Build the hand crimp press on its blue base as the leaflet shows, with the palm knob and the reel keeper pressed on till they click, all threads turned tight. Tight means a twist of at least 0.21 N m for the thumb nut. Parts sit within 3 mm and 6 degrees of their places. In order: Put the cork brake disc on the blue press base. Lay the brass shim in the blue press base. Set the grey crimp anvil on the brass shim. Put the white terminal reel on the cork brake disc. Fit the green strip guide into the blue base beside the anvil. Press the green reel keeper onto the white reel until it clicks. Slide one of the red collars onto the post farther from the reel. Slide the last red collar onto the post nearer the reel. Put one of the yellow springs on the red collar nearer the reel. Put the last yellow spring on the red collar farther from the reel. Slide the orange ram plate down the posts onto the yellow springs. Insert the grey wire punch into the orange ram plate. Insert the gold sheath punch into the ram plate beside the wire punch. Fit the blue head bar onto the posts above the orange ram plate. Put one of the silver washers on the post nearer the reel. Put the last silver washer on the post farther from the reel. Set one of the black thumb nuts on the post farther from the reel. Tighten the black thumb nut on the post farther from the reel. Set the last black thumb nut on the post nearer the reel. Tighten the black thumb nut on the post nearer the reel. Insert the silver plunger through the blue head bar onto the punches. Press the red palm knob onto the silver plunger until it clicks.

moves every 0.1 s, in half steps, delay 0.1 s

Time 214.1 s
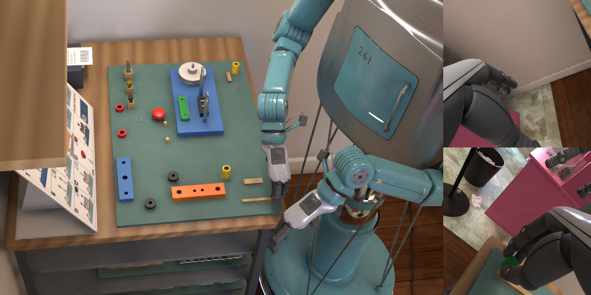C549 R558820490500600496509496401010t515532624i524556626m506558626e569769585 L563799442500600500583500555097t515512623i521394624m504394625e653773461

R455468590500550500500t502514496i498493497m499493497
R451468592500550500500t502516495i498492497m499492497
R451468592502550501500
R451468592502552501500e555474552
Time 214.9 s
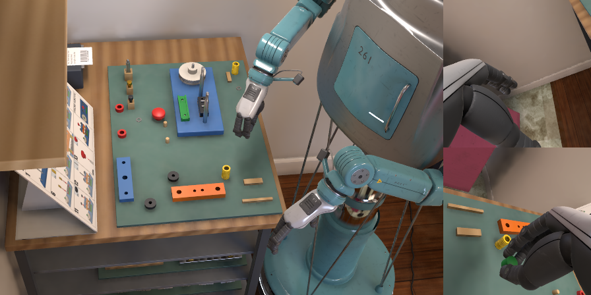C549 R538805527499600497441497419009t516532624i524556626m506557626e588758612 L563799442500600500583500555097t515512623i521394624m504394625e653773461

R452470593502552501500
R452468593500552500500
R451468592500552500500
R451470592503552500500
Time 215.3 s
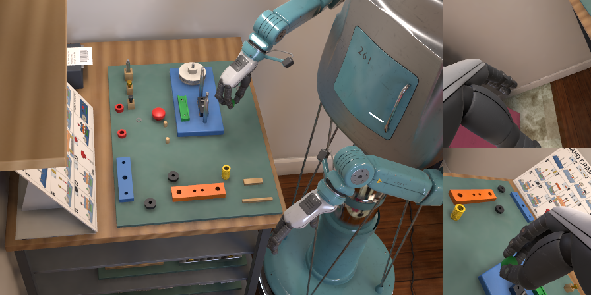C549 R528798547497600497416496446009t516532624i524556626m506557626e597754616 L563799442500600500583500555097t515512623i521394624m504394625e653773461

R451468592503552500500
R452468593500552500500
R452468593500552500500
R451470592501552498500
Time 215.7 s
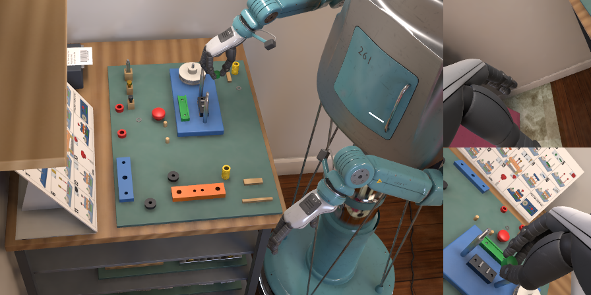C549 R517791566497600499402496480009t516532624i524556626m506557626e601754615 L563799442500600500583500555097t515512623i521394624m504394625e653773461

R451472592501554498500
R451474592500554500500
R457498582502548501500
R467538561503534500500
